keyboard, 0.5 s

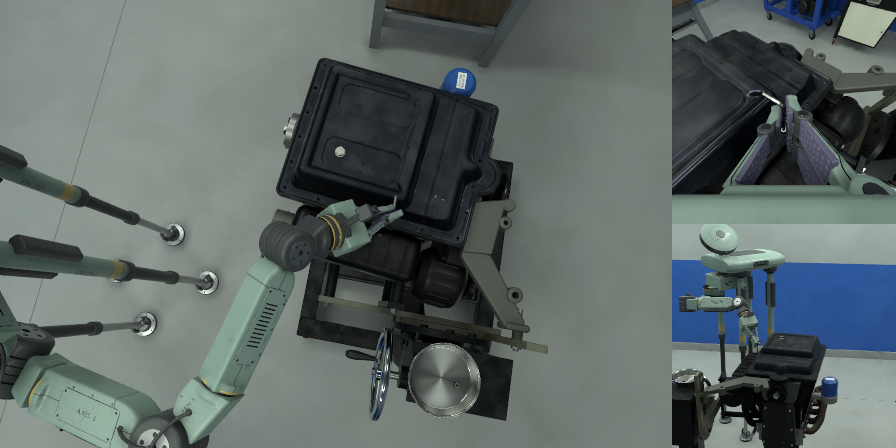R 100 862 167, 73 60 33, 40 0 -91, 4. Camera 1885, 0 99 17, 100 0 0

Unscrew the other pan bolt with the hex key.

> d4 r1 s3 q32 x4
